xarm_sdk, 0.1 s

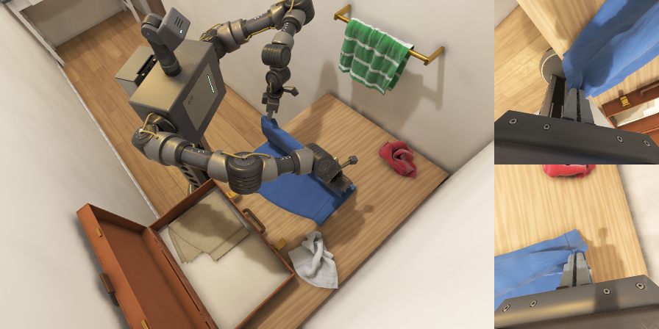R 733 -81 926, 33 27 -90, 84 -51 16, 3. L 367 104 1000, -17 -19 -97, 29 -95 14, 3. Base. Camera 677 -584 1927, -29 40 -87, 92 37 -14
right.set_servo_cartesian([733.2, -81.4, 926.0, 170.0, -23.4, 62.8])
right.set_gripper_position(21)
left.set_servo_cartesian([367.2, 104.4, 999.7, 171.7, 12.4, 15.0])
left.set_gripper_position(21)
base.move(0.0, 0.0, 0.0)

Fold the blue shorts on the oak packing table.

right.set_servo_cartesian([726.5, -92.4, 915.8, 169.7, -23.1, 62.9])
right.set_gripper_position(16)
left.set_servo_cartesian([357.4, 87.0, 984.5, 172.1, 12.8, 14.5])
left.set_gripper_position(8)
